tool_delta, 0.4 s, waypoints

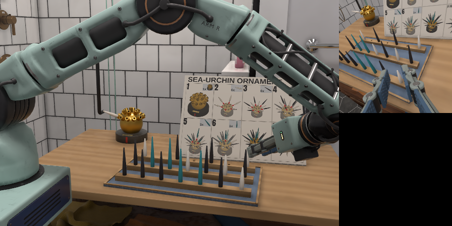R 216 274 815, -31 50 81, 94 1 35, 26. Base. Camera 425, 0 22 98, 100 0 0

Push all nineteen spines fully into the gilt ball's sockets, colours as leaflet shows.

R450498589500500499499 B500500500
